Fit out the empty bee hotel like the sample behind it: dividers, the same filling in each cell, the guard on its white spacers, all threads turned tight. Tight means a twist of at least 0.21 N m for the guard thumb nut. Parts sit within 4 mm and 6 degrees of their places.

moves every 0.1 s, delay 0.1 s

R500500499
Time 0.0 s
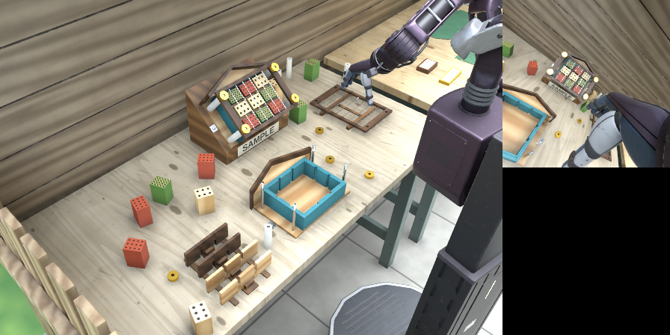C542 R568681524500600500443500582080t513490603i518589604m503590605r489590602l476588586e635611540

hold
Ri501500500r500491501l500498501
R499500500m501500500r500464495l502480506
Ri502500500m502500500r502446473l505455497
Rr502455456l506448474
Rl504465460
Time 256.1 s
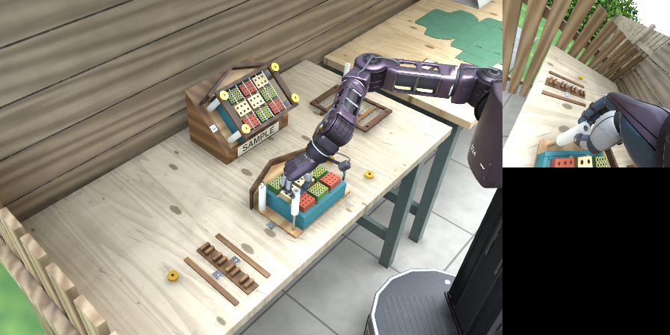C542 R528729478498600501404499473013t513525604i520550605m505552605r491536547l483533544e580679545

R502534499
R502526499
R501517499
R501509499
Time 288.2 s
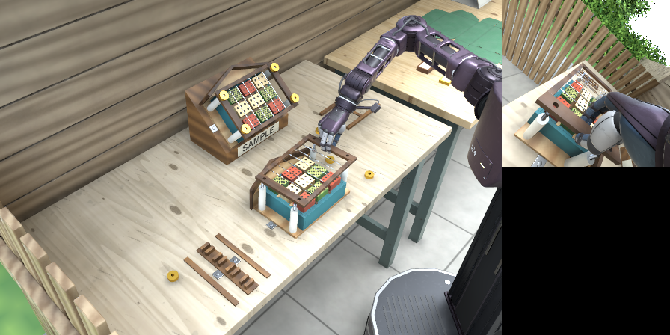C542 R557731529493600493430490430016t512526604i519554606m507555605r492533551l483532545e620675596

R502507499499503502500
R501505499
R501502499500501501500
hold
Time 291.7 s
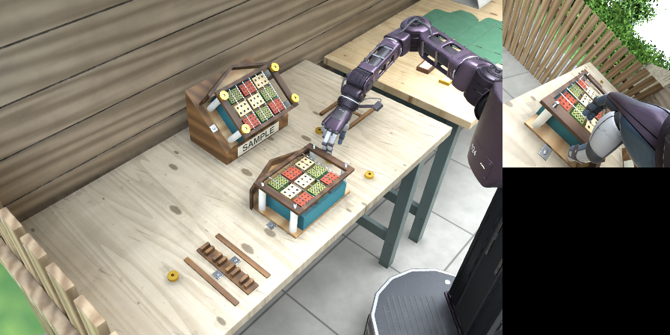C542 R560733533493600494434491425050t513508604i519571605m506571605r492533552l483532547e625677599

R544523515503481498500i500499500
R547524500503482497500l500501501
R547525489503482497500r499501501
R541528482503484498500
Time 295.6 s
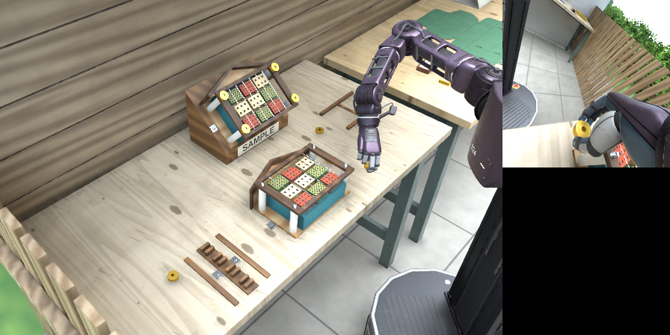C542 R584738519500600501506501400022t513521604i520555606m505556605r491534552l483533547e615678594

R459478503499484500500r500500498
R472498505500490500500
R487513503r500501498l500501499
R497514501
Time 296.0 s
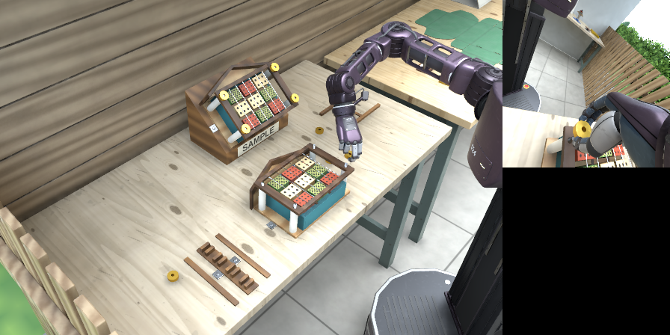C542 R569729518500600499527499404022t512521604i520555605m506556605r492534550l482533545e605676587

hold
hold
Rr500501499l500501499
R501500499
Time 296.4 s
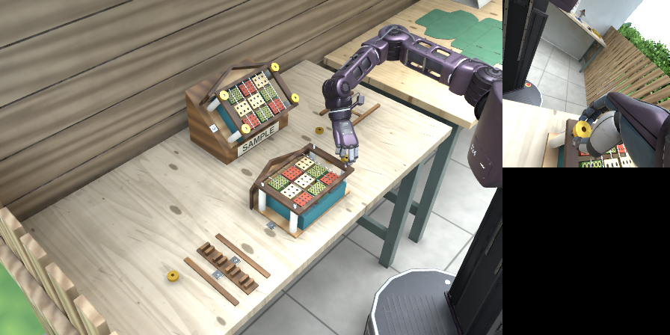C542 R568733519500600500527500404022t512521604i520555605m506556605r492535548l482534544e604677586

hold
hold
R502499499
hold
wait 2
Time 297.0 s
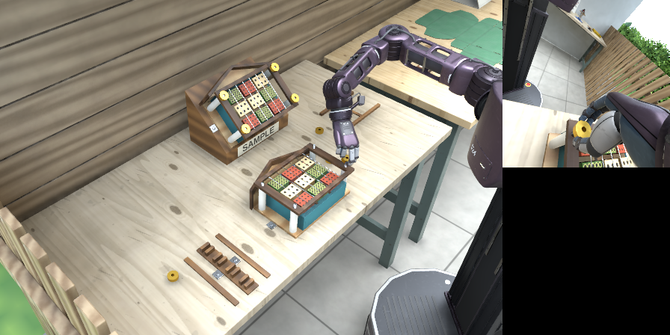C542 R568733519500600500527500404022t512521604i520555605m506556605r492536548l482535543e605677586

R500501498500500499500
R500502498501500498500
R500503498501499497500
R501503499
R501503499
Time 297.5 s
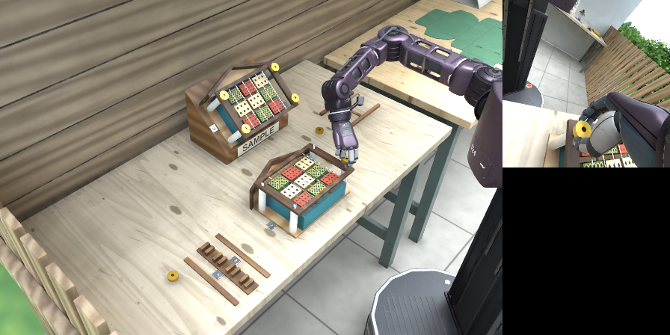C542 R568734519502600501527500404022t512521604i520555605m506556605r492536548l482535543e604678585

hold
R501502499e500498500
R501503499e500498500
R501499499e500500500
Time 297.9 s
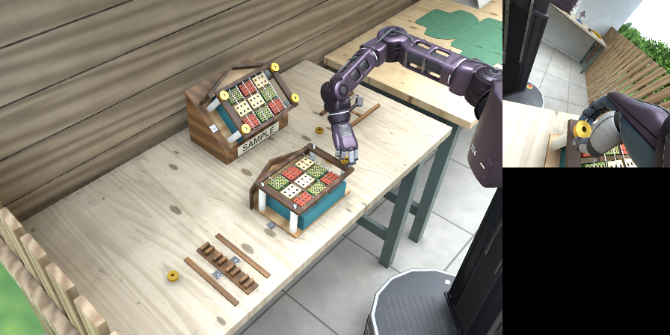C542 R568735519503600501528500404022t512520604i520554605m506556605r492536548l482535543e603678585

hold
hold
hold
hold
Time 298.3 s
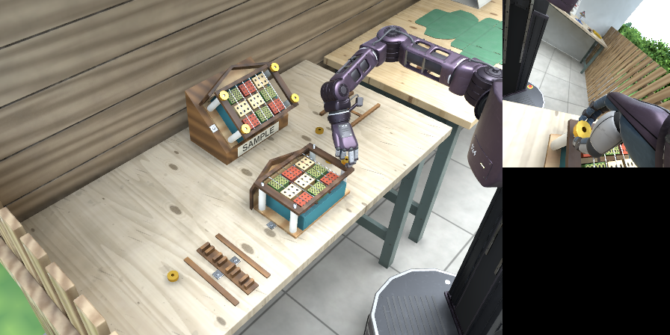C542 R568734519503600501528500404022t512520604i520554605m506556605r492536548l482535543e603678585

hold
R500498499
R501496499
R501495499
hold
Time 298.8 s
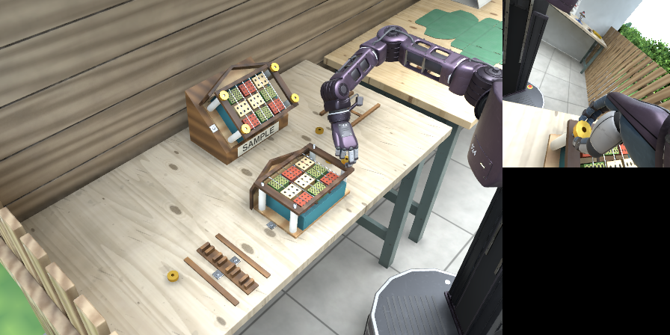C542 R568734519503600501528500404022t512520604i520554605m506556605r492536548l482535543e603678585

hold
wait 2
R501501500501500498500
R501502501501500497500
R501503500
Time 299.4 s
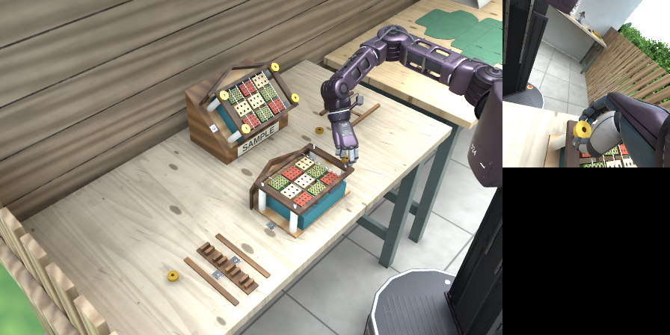C542 R568733519504600501528500404022t512520604i520554605m506556605r492536548l482535543e603677585

R501502499500500499500
R501502499
R501502499
R501502499
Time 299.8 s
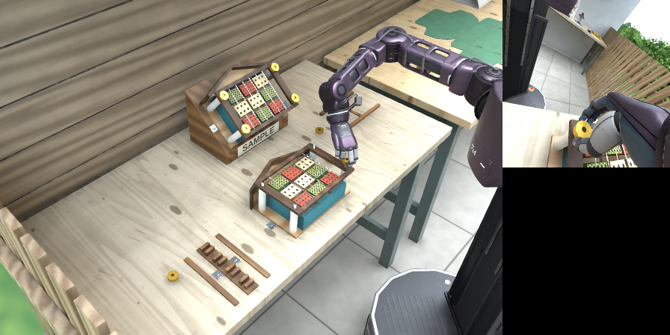C542 R568735519506600501528500404022t512520604i520554605m506556605r492536548l482535543e603678585

R501499499t503512498r500501499
R500499499
hold
hold
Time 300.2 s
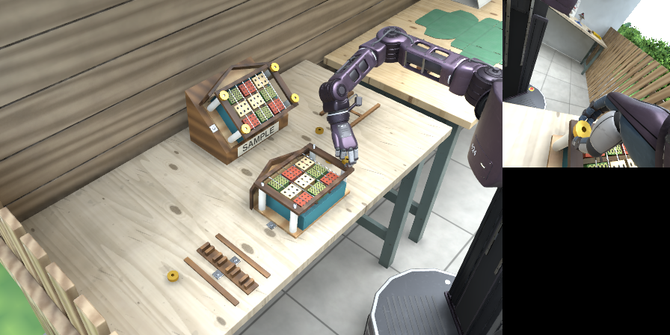C542 R568735519506600501528500404022t513521604i520555605m506556605r492536547l482535543e603678585

hold
Rt500511497
R501499499
R501496499
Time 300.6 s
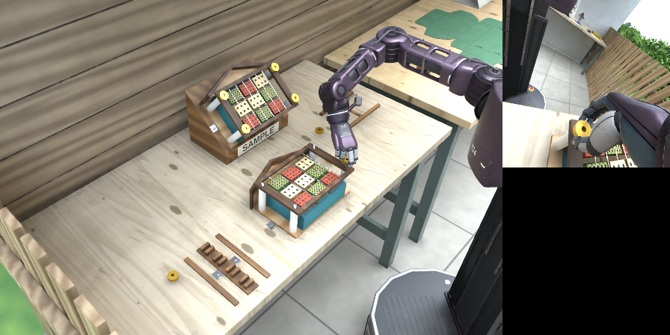C542 R568735519506600501528500404022t514521604i520555605m506556605r492536547l482535543e603678585

R501494499
hold
R501498499
hold
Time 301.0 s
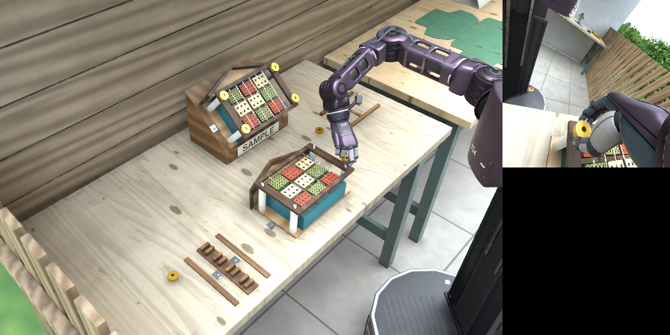C542 R568733519506600501528500404022t513521604i520555605m506556605r492536547l482535543e603678585

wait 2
R501501499501500498500
R501503500502500496500
hold
R500502499
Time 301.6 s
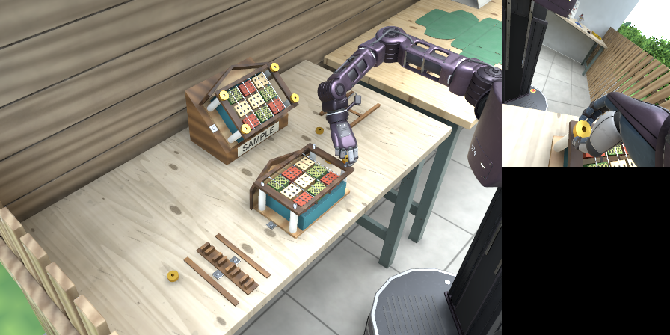C542 R568734519509600503528500404022t513521604i520555605m506556605r492536547l482535543e602678584

R501502499
R501502499
R501502499
R501503499
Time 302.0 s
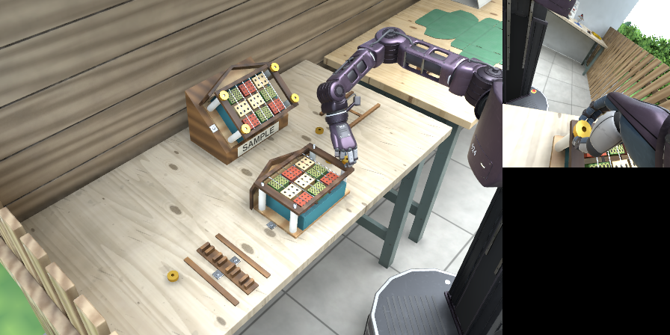C542 R568735519510599503528500404022t513521604i520555605m506556605r492536547l482535543e602678584

R501499499
hold
hold
hold
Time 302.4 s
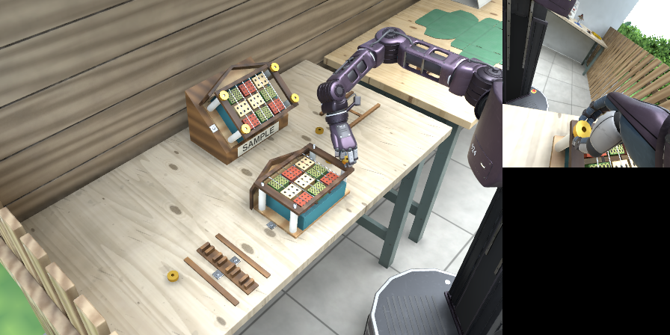C542 R568735519510599503528500404022t513520604i520554605m506556604r492536547l482535543e602678584

hold
hold
R500497499
R500495499
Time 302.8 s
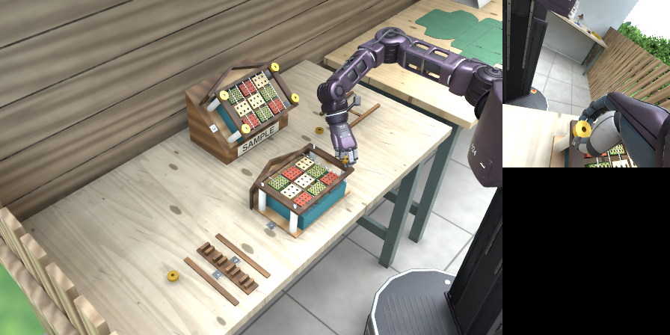C542 R568735519510599503528500404022t513520604i520554605m506556604r492536547l482535543e602678584

R501495499
hold
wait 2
R500500499
R499501498500500499500
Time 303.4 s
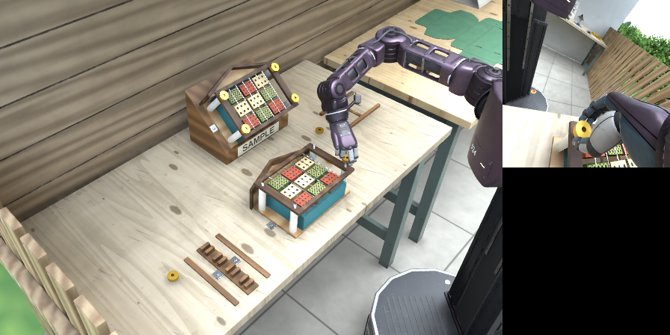C542 R568733519510599503528500404022t513520604i520554605m506556605r492536547l482535543e602678584

R499502498
R500503498
hold
R501502499
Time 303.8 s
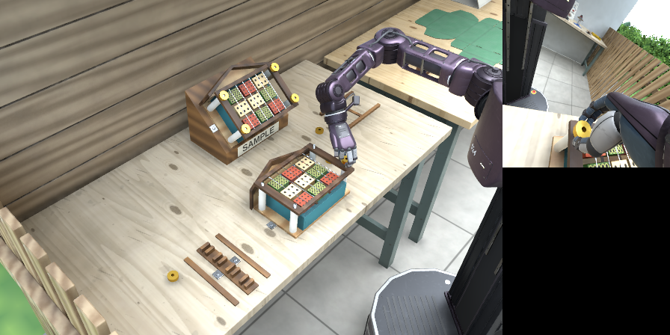C542 R568734519511599503528500404022t513520604i520554605m506556605r492536547l482535543e601678583

R501502499
R500502499
R500503499
R500505499
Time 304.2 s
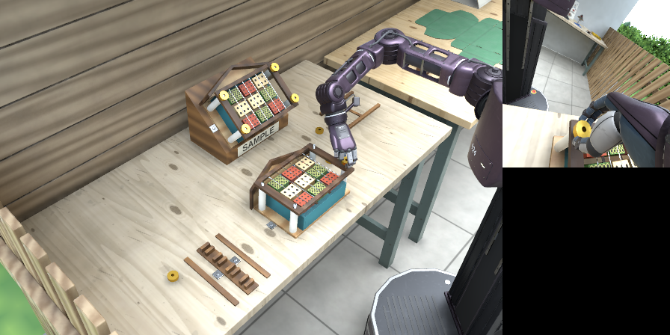C542 R568735519511599503528500404022t513521604i520555605m506556605r492536547l482535543e601679583

R501506499
hold
hold
R500499499
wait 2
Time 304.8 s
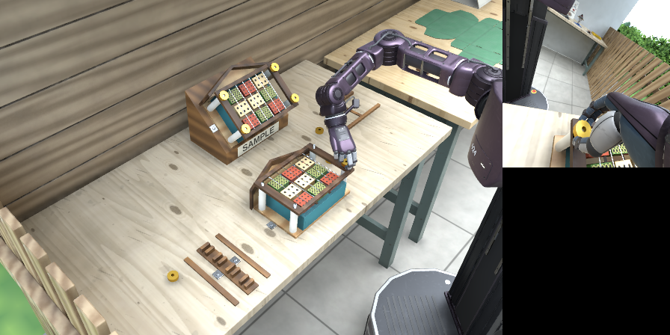C542 R568737519511599503528500404022t513521604i520555605m506556605r492536547l482535543e601680583

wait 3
R507501492t500506499i500497499m500498499
R513501486500500501500t500501500i500499500m500499500
R515501483t500499500i500504501m500503501
R513500484499500501500t502502500i500507501m500506501
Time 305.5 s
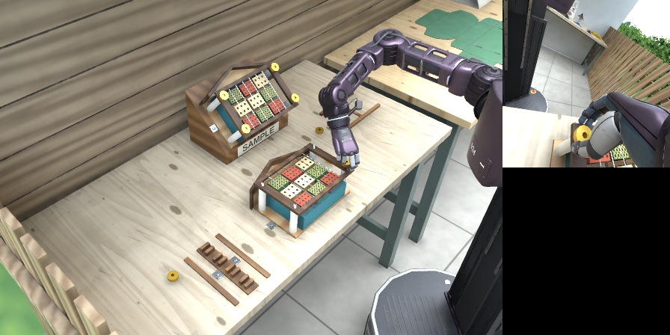C542 R570737517510599503527500404029t512512605i520553605m506555604r492536547l482535543e601680583

R507500484499500501500t501504499i500510500m500507500r500500501l500500501
R501500485499500502500t498508499m500506500r500500503l501498502
R495501486t496509499r500499503l500498504
R491501488500500502500t492510499r500498506l500499503
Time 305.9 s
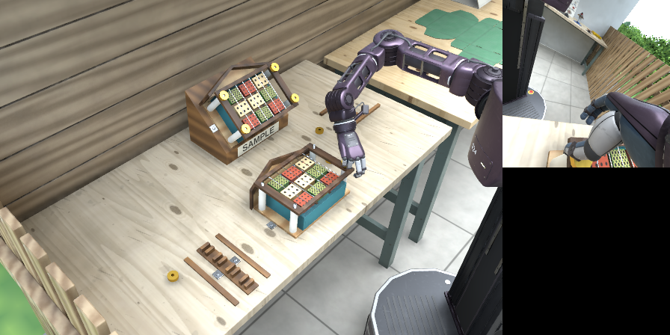C542 R573737512508600502527500404041t520508604i520563605m506562605r492536549l482534544e600680582

R486501492t491509499r500499503l500500502
R484501497499499502500r500500503l500500501
R485502505t487499500r500500502l500500501
R489502509499500501500t489494501l500500501
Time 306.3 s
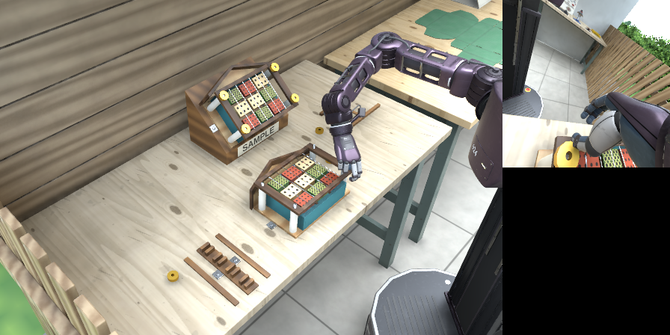C542 R568737509506600502527500404027t516524603i520564605m506563605r492535553l482533547e598680579

R496502512500500501500t491491501l501500501
R501501512500500502500t496490501r500499501l501500501
R506499509t503494501l500500501
R510499506500500502500t506495501l500500502
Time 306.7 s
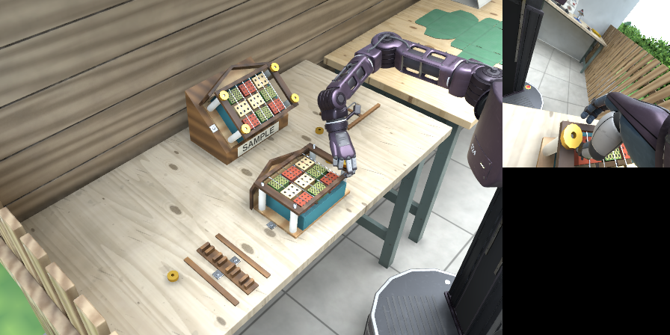C542 R566738513505600501527500404034t505517603i520564605m506563605r492534554l482533548e599681581

R513499503t508496501e509495510
R515499500499500501500t510499501
R515499496499500501500t512503501
R513500491t512507501
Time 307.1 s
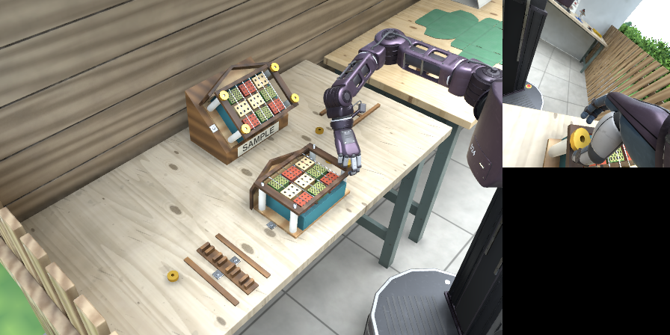C542 R570737515502600501527500404045t507505604i520564605m506563605r492534555l482533550e602680584

R508500487500500501500t509511500
R502500485500500501500t505513499
R496500487t500513499
R491499489t498511499
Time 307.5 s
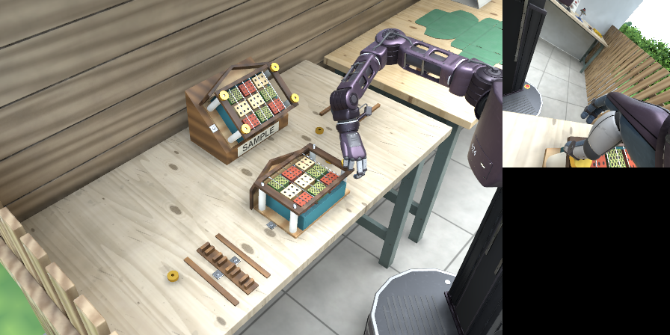C542 R573738511501600501527500404040t521511604i520564605m506563605r492534555l482533550e602680584

R487499493t496508500
R485500497t494503500
R486501503t492498501
R489501508t490493501
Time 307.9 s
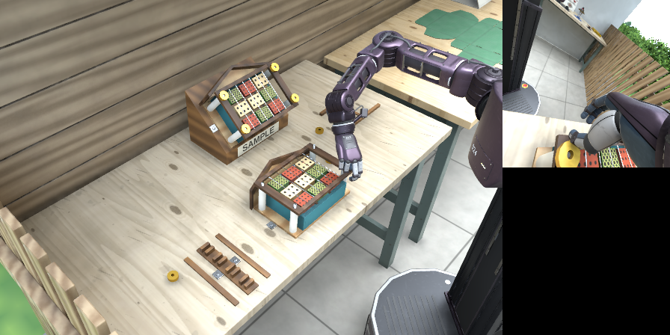C542 R569737509501600500527500404025t523525603i520564605m506563605r492534555l482533550e599680581

R494501512t488489502
R499502513t488484502
R505502513t492480502
R510502511t498480502
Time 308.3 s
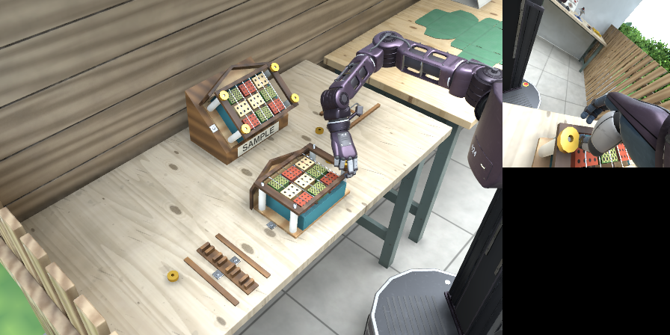C542 R566737513501600500527500404027t506524603i520564605m506563605r492534555l482533550e600681582

R513501506t502484501
R515500500t506491501
R513499494t508497500e503495504
R510499491t508502501
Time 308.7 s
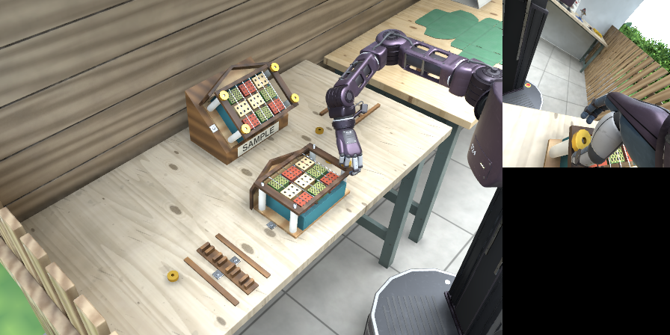C542 R571738515501600500527500404048t505503604i520564605m506563605r492534555l482533550e603681585

R505499488t509507501
R501499486t506511501
R496500486t503515500
R492500488t499518500
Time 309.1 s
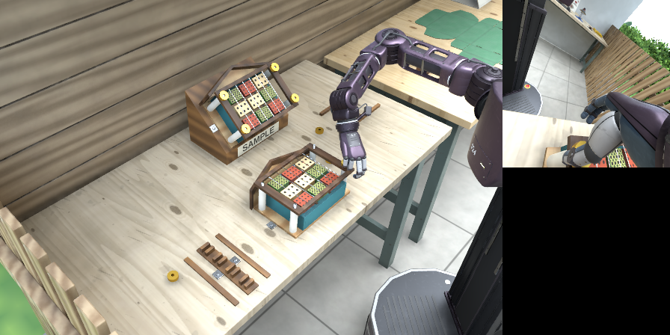C542 R573738512501600501527500404051t516499604i520564605m506563605r492534555l482533550e602680584

R487500492t496519499
R484500496t492516499
R484500502t489509499
R487501507t487500501
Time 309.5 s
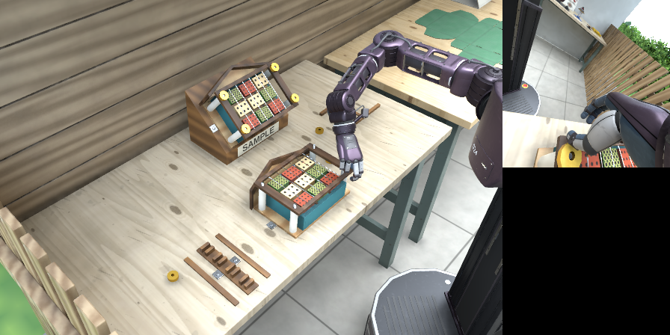C542 R569737509501600501527500404027t524524602i520564605m506563605r492534555l482533550e599680581

R493502511t488494502
R498502513t487489502
R504502513t491484502
R509502511t496481503
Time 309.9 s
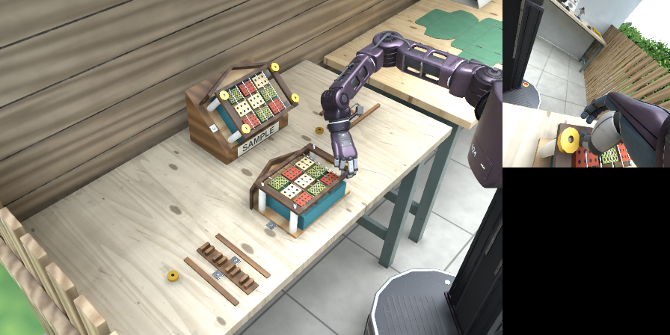C542 R567737513501600500527500404022t507529601i520564605m506563605r492534555l482533550e600680582

R512501506t500482502
R515500501t504486502
R514499495t508492501
R512500491t512498502
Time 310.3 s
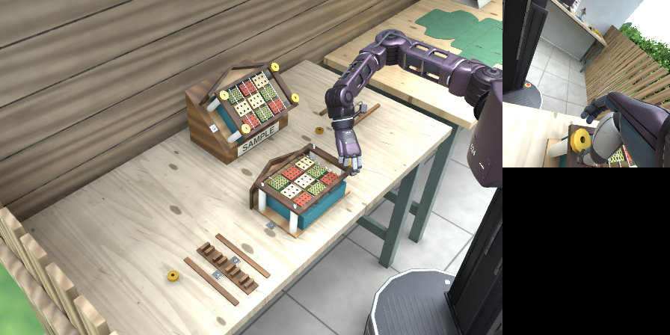C542 R570738515500600500527500404045t499506603i520564605m506563605r492534555l482533550e603681585

R508500488t514505502
R504500486t515511502e494497495
R498499485t511516501
R492499486t505519500
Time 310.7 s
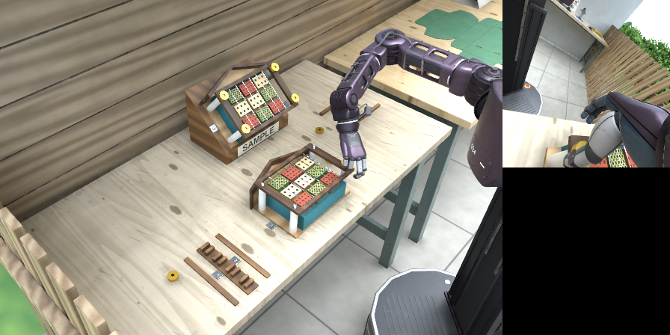C542 R573738512501600501527500404052t517499604i520564605m506563605r492534555l482533550e602680584

R487499491t500519499
R483500497t495515499
R481501504t492508499
R483501510t490500501
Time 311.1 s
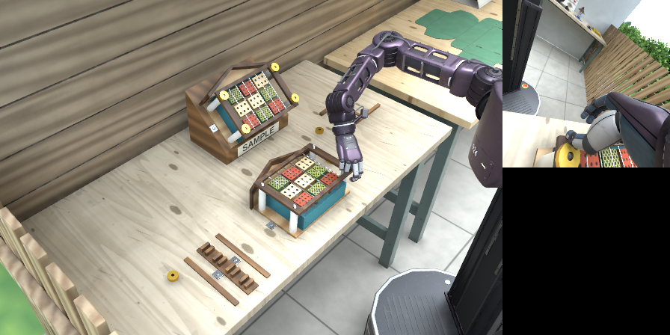C542 R569738509501600501527500404027t527524602i520564605m506563605r492534555l482533550e599680581

R488501515t488493502
R494502517500500501500t488486503
R502503516t486479504
R508503514t486472505
